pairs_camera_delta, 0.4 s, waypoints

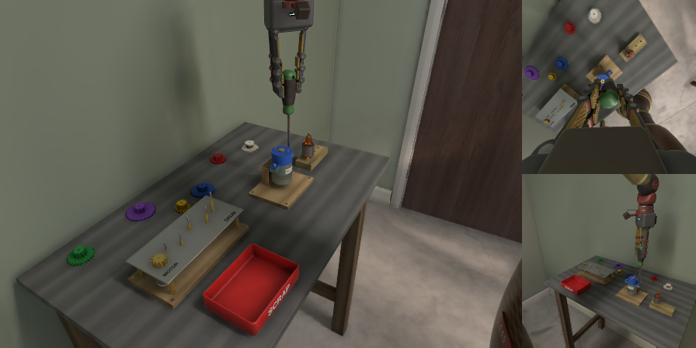R 60 -199 827, 3 84 54, 96 -18 22, 33. Camera 550, -3 -84 -55

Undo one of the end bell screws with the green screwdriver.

position x=+0 y=+2 z=-2 rotation rx=-1.7 ry=-45.1 rz=-29.2 grip=-33
